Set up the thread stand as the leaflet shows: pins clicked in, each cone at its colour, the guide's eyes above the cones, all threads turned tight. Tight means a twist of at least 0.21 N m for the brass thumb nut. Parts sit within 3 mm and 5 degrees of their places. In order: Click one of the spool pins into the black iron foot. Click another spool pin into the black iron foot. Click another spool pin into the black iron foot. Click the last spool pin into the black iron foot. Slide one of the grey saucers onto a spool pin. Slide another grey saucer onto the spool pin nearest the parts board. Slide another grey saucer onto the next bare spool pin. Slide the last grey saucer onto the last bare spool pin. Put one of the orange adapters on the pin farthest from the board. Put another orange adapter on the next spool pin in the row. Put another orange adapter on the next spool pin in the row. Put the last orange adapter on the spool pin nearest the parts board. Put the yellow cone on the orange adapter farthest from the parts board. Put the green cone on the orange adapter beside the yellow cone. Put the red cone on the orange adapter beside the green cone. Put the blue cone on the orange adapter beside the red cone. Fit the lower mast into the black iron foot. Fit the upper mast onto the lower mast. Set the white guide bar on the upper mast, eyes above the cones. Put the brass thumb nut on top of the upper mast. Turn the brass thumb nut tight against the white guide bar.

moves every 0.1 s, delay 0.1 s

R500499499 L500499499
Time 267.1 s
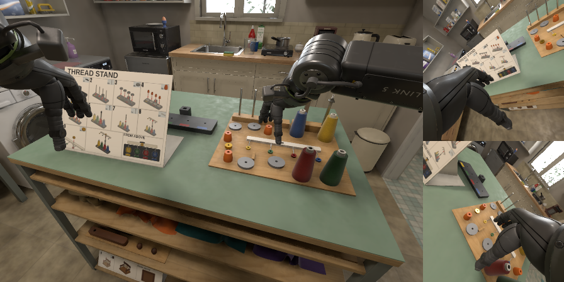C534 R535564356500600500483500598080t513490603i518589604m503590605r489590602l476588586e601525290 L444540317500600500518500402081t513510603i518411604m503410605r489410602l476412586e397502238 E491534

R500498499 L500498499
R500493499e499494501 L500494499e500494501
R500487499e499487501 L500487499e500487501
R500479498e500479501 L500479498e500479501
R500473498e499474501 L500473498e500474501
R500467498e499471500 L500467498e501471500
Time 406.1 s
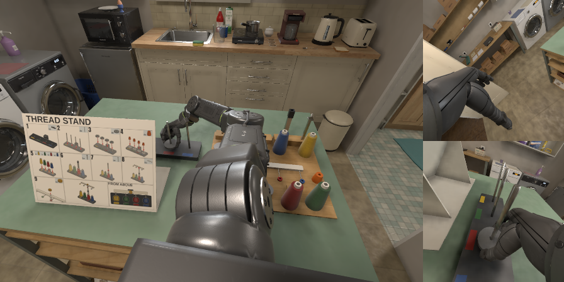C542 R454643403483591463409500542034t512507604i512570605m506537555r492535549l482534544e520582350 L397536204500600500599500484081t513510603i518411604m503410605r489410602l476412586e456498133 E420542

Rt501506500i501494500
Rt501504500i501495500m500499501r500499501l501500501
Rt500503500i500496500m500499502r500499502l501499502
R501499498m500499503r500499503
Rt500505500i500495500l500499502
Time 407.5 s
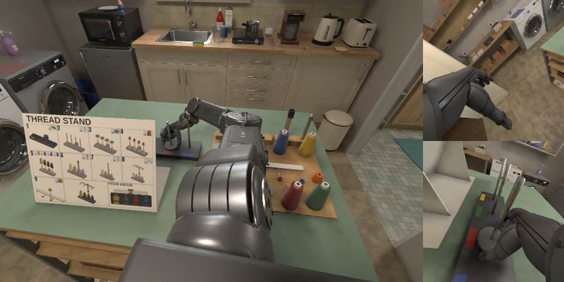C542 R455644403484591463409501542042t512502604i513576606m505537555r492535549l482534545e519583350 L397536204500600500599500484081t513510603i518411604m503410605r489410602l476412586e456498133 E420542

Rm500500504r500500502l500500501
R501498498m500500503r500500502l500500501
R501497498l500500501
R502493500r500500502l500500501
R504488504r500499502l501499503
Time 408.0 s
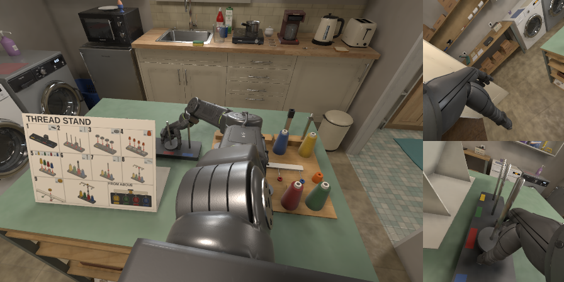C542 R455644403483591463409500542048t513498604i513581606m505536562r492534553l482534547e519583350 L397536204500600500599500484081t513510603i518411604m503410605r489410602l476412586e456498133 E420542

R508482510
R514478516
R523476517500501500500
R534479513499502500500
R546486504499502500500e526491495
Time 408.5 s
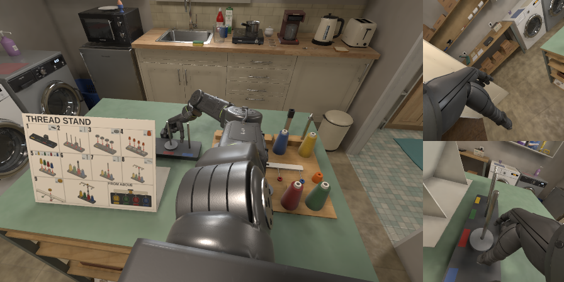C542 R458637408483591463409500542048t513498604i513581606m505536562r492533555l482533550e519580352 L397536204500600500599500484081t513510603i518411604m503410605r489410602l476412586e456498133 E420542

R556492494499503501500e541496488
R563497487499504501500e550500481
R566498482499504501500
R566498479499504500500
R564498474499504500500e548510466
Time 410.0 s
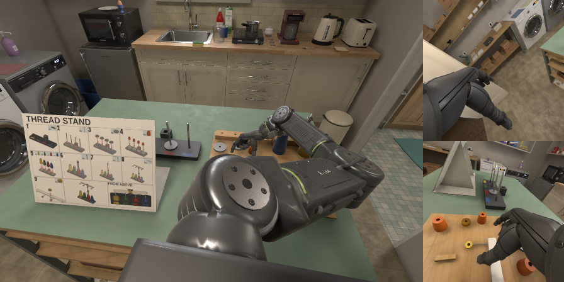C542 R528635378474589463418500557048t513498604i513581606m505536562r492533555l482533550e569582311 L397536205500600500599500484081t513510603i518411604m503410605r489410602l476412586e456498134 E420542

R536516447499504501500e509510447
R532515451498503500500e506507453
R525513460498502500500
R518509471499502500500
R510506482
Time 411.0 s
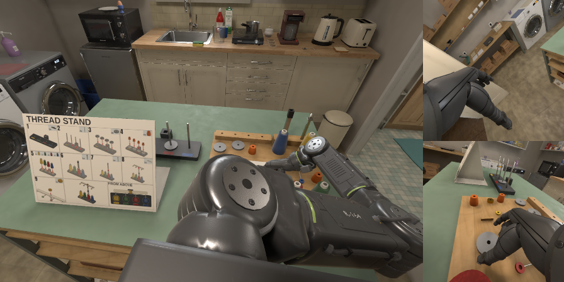C542 R546643353471588464422500563048t513498604i513581606m505536562r492533555l482533550e574586286 L397536205500600500599500484081t513510603i518411604m503410605r489410602l476412586e456498134 E420542

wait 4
R499500500
hold
hold
R500502500t500503500i500499500
R500505501t500509501i500493501m500500499l500500499
R499509501t500503500i500499500m499500500l500501500
R499511500t500498500l500501500
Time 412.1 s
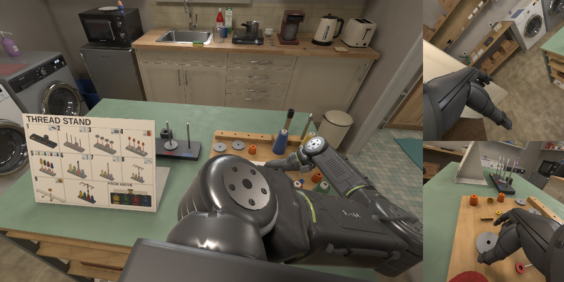C542 R546644353471588463422500563044t513501605i513579606m505536562r492533555l482533550e573586286 L397536205500600500599500484081t513510603i518411604m503410605r489410602l476412586e456498134 E420542

R499513500m500500501l500500501
R500512499
R500509500
R500506500
hold
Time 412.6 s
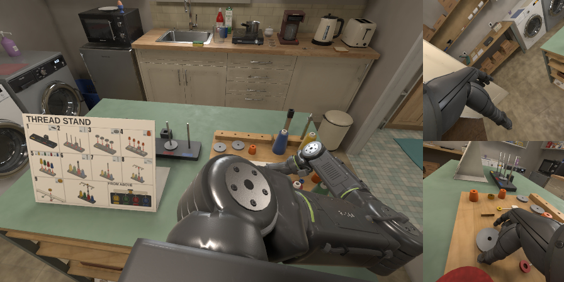C542 R546648353471588463422500563046t513499605i513579606m505536563r492533555l482533550e572589287 L397536205500600500599500484081t513510603i518411604m503410605r489410602l476412586e456498134 E420542

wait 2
Rt500502500i500499500
Rt500505500i500493500
Ri500491500
Rt499505500i499497500
Rt499504500i499496500
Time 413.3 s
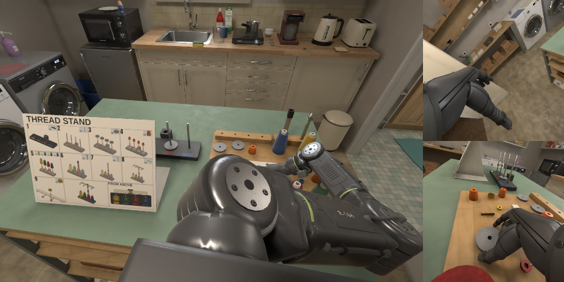C542 R546649354471588463422500563041t513502605i513575606m505536563r492533555l482533550e572589288 L397536205500600500599500484081t513510603i518411604m503410605r489410602l476412586e456498134 E420542

R500501499t500504500
Rt500504500
Rt500503500i500498500
Rt500512500i501488500m500500498r500501499l500500498
Rt501520498i502479498m500500497r500500497
R500500500t501523497i502476497l501500498
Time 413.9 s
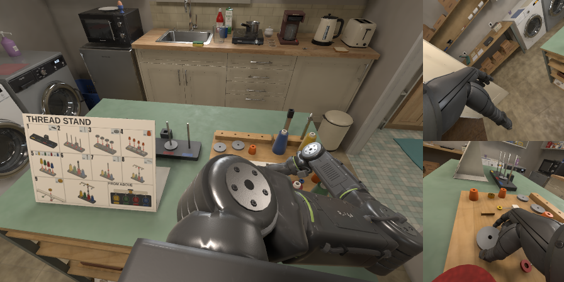C542 R546649354471588463422500563036t513506605i513573606m505537562r492534555l482533550e572589287 L397536205500600500599500484081t513510603i518411604m503410605r489410602l476412586e456498134 E420542

R499498500t500523496i501477496m500500497l501500498
R497495502500501500500t500521497i501478496m500500497r500500498
R491488507500504500500t500518498i501481498r500500498l500500498
R483481513500509500500t500509499i501490499m500500497r500500498l500500498
R472474522500514500500t500502500i501498500r499500498
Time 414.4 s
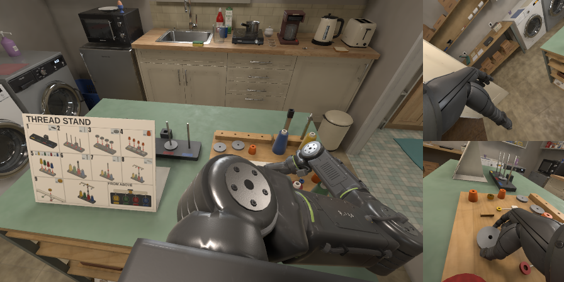C542 R545648354470588464423500564032t513508605i512570605m505537557r492533551l483533547e572589287 L397536205500600500599500484081t513510603i518411604m503410605r489410602l476412586e456498134 E420542

R463471528500518500500t500502500i501498500m500501498r499501499l500501499e497505500
R456469533500521501500t500502500i501499500m500500501r499501500l500501500e490518502
R453469536501523501500t500506500i500495500m500500502r500501502e483530505
R452468538501524501500t500511499i500490499r500501501e479533510
R452468538501525500500t501515499i501485499m500500499r500501499l500500499e482525517
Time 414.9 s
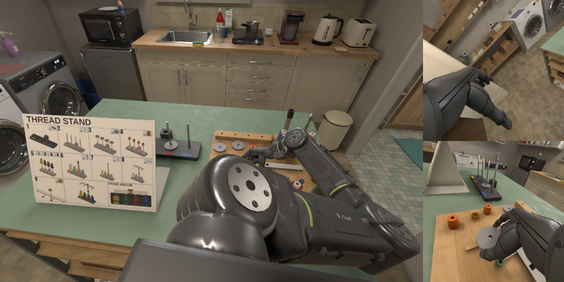C542 R529636366462588472441501581034t513507605i513571605m505537556r491534550l482534546e570592288 L397536205500600500599500484081t513510603i518411604m503410605r489410602l476412586e456498134 E420542

R452467538501525500500t501514499i501486499m500500498l500500498e485516524
R452468537501525500500t501510500i501490500r500500498e481517529
R452468537501524501500t500507500i500493500m500500498r500501498l500501499e479516535
R452468537501524501500t500505500i500495500e477513541
R452468537500524500500m500501500r500501500e481501547
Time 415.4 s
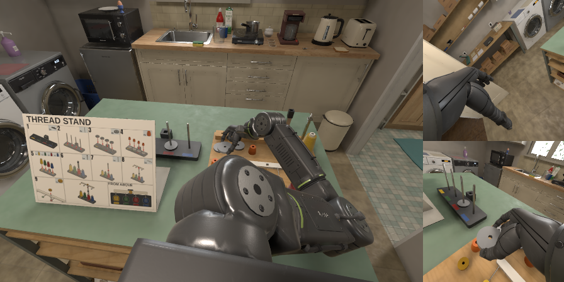C542 R509623382455588487473500596033t513508605i513571605m505537555r492535549l482534544e562601298 L397536205500600500599500484081t513510603i518411604m503410605r489410602l476412586e456498134 E420542

R453469536500524500500t501509499i501492499e480496550
R458474532501521500500t501512499i501489499e478494546
R465480526501518500500i501488499m500500499r500500499e482491539
R476488518501512500500t500509500i501491500l500500499e490488528
R486494510500508500500t500506500i501494500e498488518
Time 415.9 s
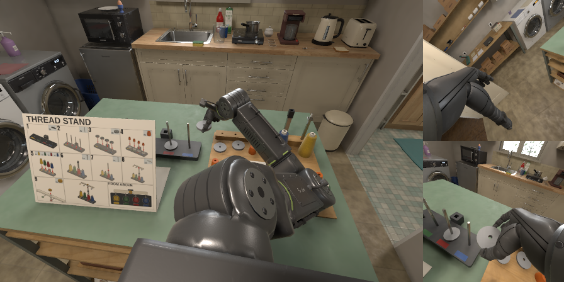C542 R490611397453588502505500600033t513508605i513571605m505538555r492536548l482535544e553600317 L397536205500600500599500484081t513510603i518411604m503410605r489410602l476412586e456498134 E420542

R494498504t500504500i501495500m500500501r500500501l501500500e501492509
Rt500504500i500496500m500500502r500499502l501499502
Rt500505500i500495500
Rt500508500i500493500
Rt500510500i500491500r500500499
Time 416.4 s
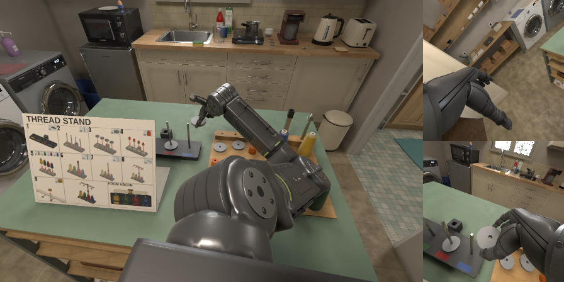C542 R486610400453588505512500599034t513507605i513571605m505537555r492535549l482534545e553597322 L397536205500600500599500484081t513510603i518411604m503410605r489410602l476412586e456498134 E420542

Rt500510499m500500498r500501498l500501499
Rt501510499i501489499
Rt500512499i501487499m500500498l500501498
Ri501488499
Rt500509500i501492500r500500499
Rt500506500i501494500
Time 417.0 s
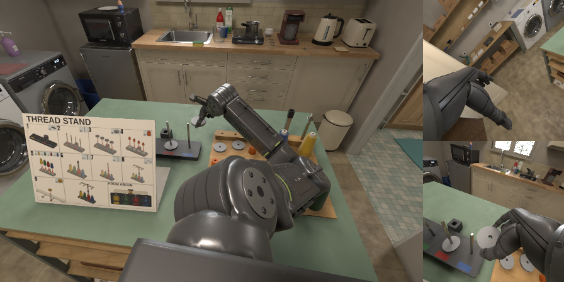C542 R486610400453588505512500599033t513508605i512570605m505538553r492536548l482535543e553597322 L397536205500600500599500484081t513510603i518411604m503410605r489410602l476412586e456498134 E420542

Rt500505500i500496500m500500501r500500501l500499501
Ri500495500m500500502l500499502
Rt500509499i500491499
R501499498t501512499i501489499m501500500l501500500
Ri501488499m500500499r500500499l500501499
Rt501509500i501491500m500500498
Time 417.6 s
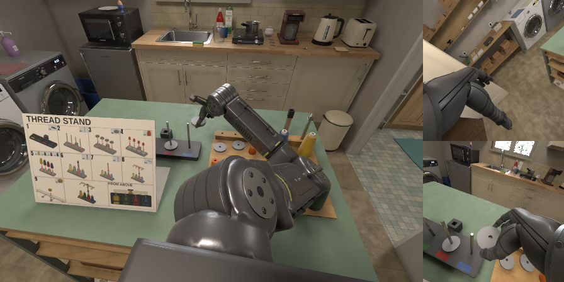C542 R486610400453588505512500599033t513508605i512570605m506538555r492536549l482534544e553597322 L397536205500600500599500484081t513510603i518411604m503410605r489410602l476412586e456498134 E420542

Rt500506500i500494500
Rt500505500i501496500m500500501r500500501
Rt499504500i500496500m500500502r500499502l501499501
Rt500505500m500499503l501499502
R499499499t500507500i500493500m500500501
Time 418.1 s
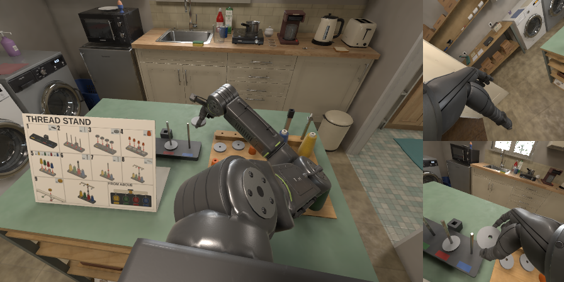C542 R486610400453588505512500599034t513507605i513571605m506537555r492535549l482534544e553597322 L397536205500600500599500484081t513510603i518411604m503410605r489410602l476412586e456498134 E420542

R496499499t501510499i501490499r499500499l500501500
R491499499t500511499i501489499m500501498l500501499
R485499500r500501498l500500498
R480499500500500499500t500508500i500492500m500500498l500500499
R478499501t500506500i500494500
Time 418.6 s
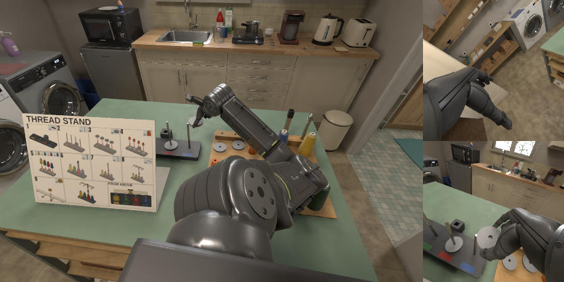C542 R483610400453588505512500599033t513508605i512570605m506538554r492535548l482535544e552597323 L397536205500600500599500484081t513510603i518411604m503410605r489410602l476412586e456498134 E420542

R481501500499500499500t500505500i500496500m500499501r500500501l500500501
R486502500t500504500i501497500m500499503r500499502l501499502
R492503500r500499503
R497504499t500505500i501495500m500500503l501499502
R499504499t500507500i500493500m500500501l500500501
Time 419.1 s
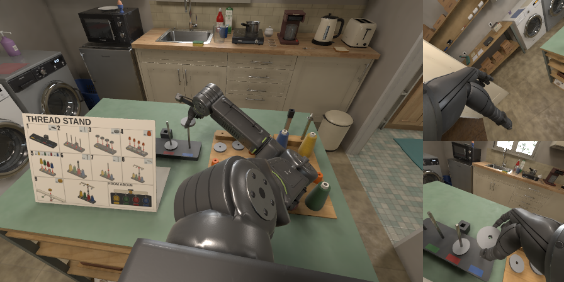C542 R476611400455589504512501599034t513507605i513571605m506537556r492535550l482534545e548597327 L397536205500600500599500484081t513510603i518411604m503410605r489410602l476412586e456498134 E420542

R501503499t500508500i500492500m500500499r500500499l500500499
R501501499r500501498
R501500499m500501498l500501499
Rt501510499i501490499l500501499
Rt501511499i501489499m500501498r500501499l500501499
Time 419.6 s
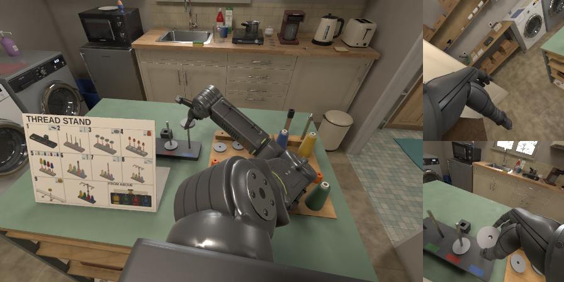C542 R476612400454589504512501599033t513508605i512571605m506537555r492535549l482534545e547597327 L397536205500600500599500484081t513510603i518411604m503410605r489410602l476412586e456498134 E420542

Rr499501498
Rt500508499i501492500l500500499
Rt500506500i501494500r500499500
Rt500505500i501496500m500499501r500499501l500499501
Rt500503500i500497500m500499503r500499503l501499502
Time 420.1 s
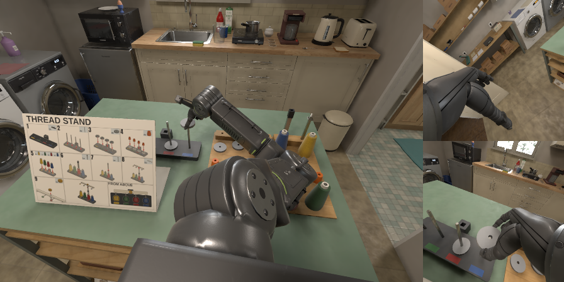C542 R476612400454589504512501599034t513507604i513571605m506538554r491536548l482535543e547597327 L397536205500600500599500484081t513510603i518411604m503410605r489410602l476412586e456498134 E420542

R500503499t500503500m500499504r500499503l501499503
R500509499t500505500i500496500
R500519499t500506500i500494500
R500527499t500508500i500493500m500500499e501506493
R500532499r500501499l500501499
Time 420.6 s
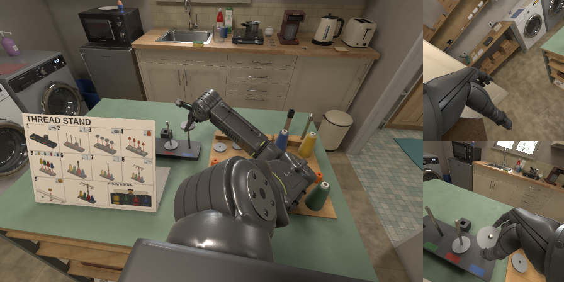C542 R476616401454589504512501599033t513507605i512571605m506537558r492534551l482533546e547598327 L397536205500600500599500484081t513510603i518411604m503410605r489410602l476412586e456498134 E420542

R500535500t500507500i501493500
R500536500
R500537500
R500537499t500508500i500492500m500501499r500500499l500500499
R500536499m500501498
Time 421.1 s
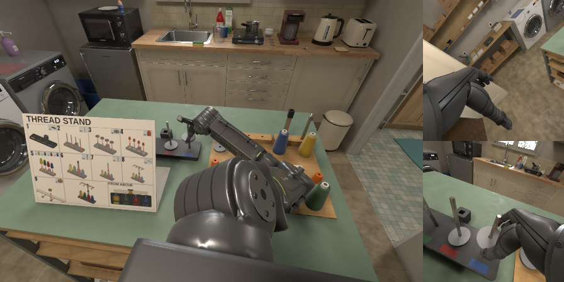C542 R475632401454589504512501599033t513508605i513571605m506537556r492535550l482534545e546602323 L397536205500600500599500484081t513510603i518411604m503410605r489410602l476412586e456498134 E420542

R500532499r500500498l500500499
R500526499t500512499i501488499m500500498l500500499e496506496
R501517499t501514499i502486499
R501509499t501515498i502485498r500501499l500501499
R501504499t500513499i501487499m500500499
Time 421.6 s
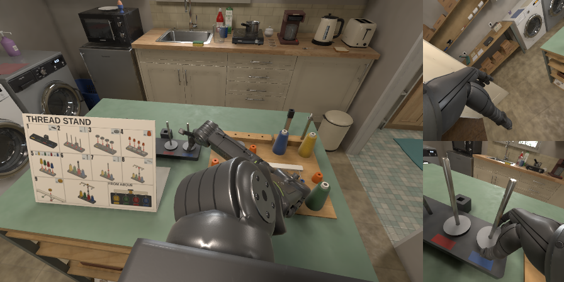C542 R475644401454589504512501599033t513508605i513570605m506537554r492535548l482534544e544606320 L397536205500600500599500484081t513510603i518411604m503410605r489410602l476412586e456498134 E420542

Rt500510499i500490499r500501499
Rt500508500i500493500
Rt500506500i500495500m500500501r500499500l501499500
Rt500504500i500496500m500500502r500499502l501499501
Rt501505500i501494500m500500503l501499502
Rt500503500i500497500m500500501r500500501l500500501
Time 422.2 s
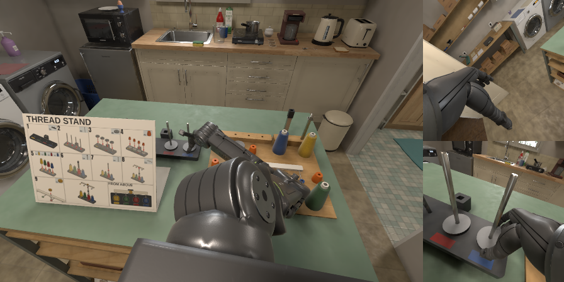C542 R475644401454589504512501599034t513508605i512571605m506537554r492535548l482534544e544607320 L397536205500600500599500484081t513510603i518411604m503410605r489410602l476412586e456498134 E420542

Rt500501500i500499500m500500498r500500499l500501499
Rt500499500i500501500l500500499
Rt500498500i500502500l500500499
Rt500498500i500502500r500501499
Rt500497500i500503500
Rt500493500i500508500m500499504r500500501l500500501
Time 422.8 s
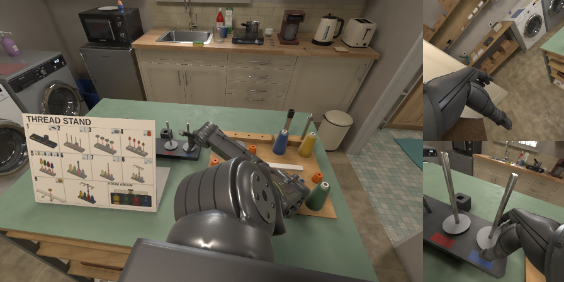C542 R475645401454589504512501599037t513505605i512573605m506537553r492536548l482535543e544607320 L397536205500600500599500484081t513510603i518411604m503410605r489410602l476412586e456498134 E420542

Ri500507500m500500505r500499504l501498503
Rm500500506r500499503l500499504
Rm500500505r500499505
R500498499m500500504l500500502
R501496499r500499504
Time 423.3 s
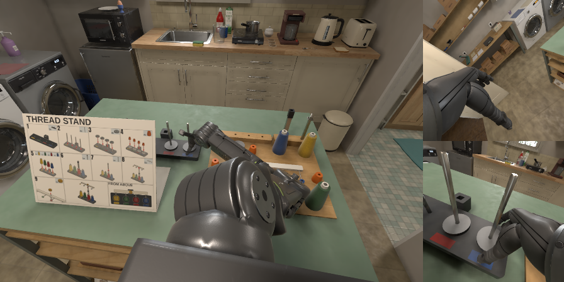C542 R475645401454589504512501599047t513498605i512581605m506537560r492535552l482533547e544607320 L397536205500600500599500484081t513510603i518411604m503410605r489410602l476412586e456498134 E420542

R503492499l501499502
R509487498m500500501l500500501
R518482497l500500502
R530477496500502500500
R542477496500504500500
